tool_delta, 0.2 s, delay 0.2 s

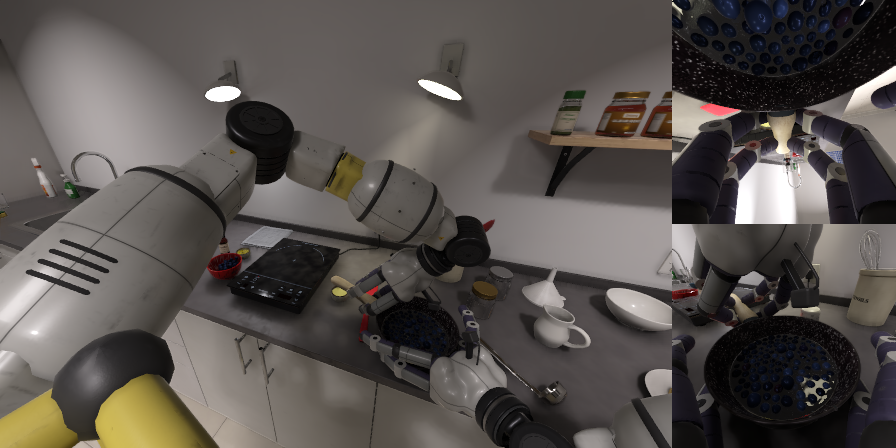R 216 548 485, -28 24 93, 96 0 29, 202, tips 29 -150 216, 29 148 218, -29 98 239, -29 -100 239. L 80 513 578, -59 74 32, -58 -12 -81, 16, tips 30 21 232, 29 -21 233, -29 -22 233, -29 18 233. Camera 601, 0 43 90, 100 0 0

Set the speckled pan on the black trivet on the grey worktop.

R495500501500500500500t500500500m500483503r500517503 L504500503500503500485t500477490i502536483m502535484r502457474
